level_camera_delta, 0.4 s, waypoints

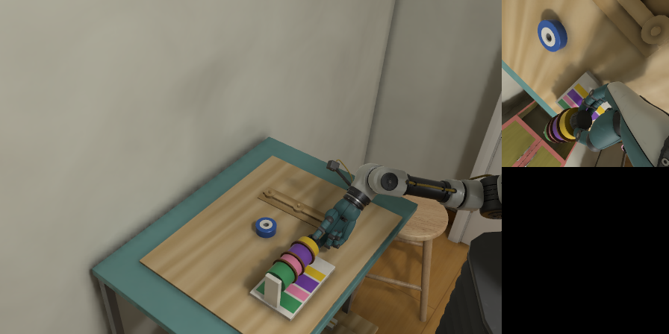R 170 927 878, -62 -1 -78, -19 97 14, 26, tips 15 26 124, 24 66 125, 6 66 124, -10 40 62, -21 40 56. Base. Camera 1021, 1 62 78, 100 -2 0

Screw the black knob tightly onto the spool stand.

R500502500433498414485t502513497i499496499m500495499r500501496l500500497 B500500500
